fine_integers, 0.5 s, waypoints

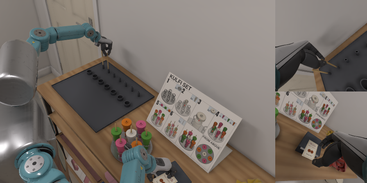R 444 -318 150, 0 0 -100, 98 -19 0, 55, tips 15 12 124, 21 82 125, 4 82 126. L 614 548 155, 1 0 -100, -98 -21 -1, 0, tips 15 -38 125, 16 -56 126, 6 -44 71. Base. Camera 99 -749 1083, 37 65 -67, 87 -49 1
44430,-31822,15000,-24215,-20004,-22,5519,1493,1186,12428,2078,8192,12512,400,8218,12567,61357,54785,15509,-24385,19733,-44,0,1498,-3809,12461,1600,-5575,12593,629,-4355,7088,0,0,0

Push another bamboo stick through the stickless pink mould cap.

44426,-31828,15005,-24215,-20004,-25,5587,1509,1168,12428,2074,8186,12514,399,8208,12568,60775,50759,22164,-24369,19809,-25,4,1518,-4132,12371,1644,-5229,12495,626,-4353,7073,5,11,3
